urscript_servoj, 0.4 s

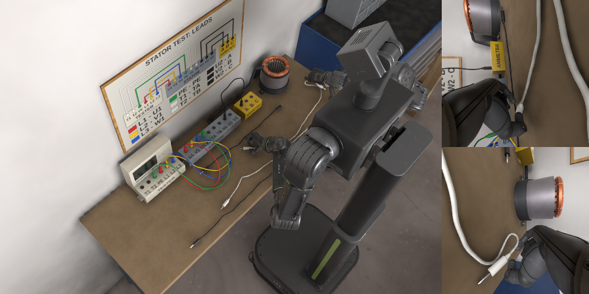R joints -22 40 -5 105 -4 -36 -2, 413 -406 875, 27 -57 -78, 90 43 0, 11, tips 14 23 91, 14 56 92, 5 37 62, -9 34 55, -18 33 50. L joints -6 14 -49 102 -45 -59 10, 394 66 860, 44 54 -72, -78 63 0, 10, tips 15 -23 91, 15 -56 92, 5 -36 62, -8 -34 54, -18 -33 48. Torso joints 879. Base. Camera -181 824 2383, 37 -38 -85, -72 -70 1
servoj([-0.3892, 0.6966, -0.0806, 1.8395, -0.0685, -0.6225, -0.0311]) # right
rq_move(222) # right
set_thumb([0.014, 0.023, 0.091]) # right
set_index([0.014, 0.056, 0.092]) # right
set_middle([0.005, 0.037, 0.062]) # right
set_ring([-0.009, 0.034, 0.055]) # right
set_little([-0.018, 0.033, 0.050]) # right
servoj([-0.1026, 0.2365, -0.8483, 1.7841, -0.7844, -1.0369, 0.1809]) # left
rq_move(223) # left
set_thumb([0.015, -0.023, 0.091]) # left
set_index([0.015, -0.056, 0.092]) # left
set_middle([0.005, -0.036, 0.062]) # left
set_ring([-0.008, -0.034, 0.054]) # left
set_little([-0.018, -0.033, 0.048]) # left
set_torso([0.879])
set_base([0.000, 0.000, 0.0000])

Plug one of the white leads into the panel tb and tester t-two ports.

rq_move(221) # right
servoj([-0.1039, 0.2419, -0.8444, 1.8377, -0.7602, -1.0701, 0.1395]) # left
set_ring([-0.008, -0.034, 0.055]) # left
set_little([-0.018, -0.033, 0.050]) # left
set_base([0.000, 0.000, -0.0001])
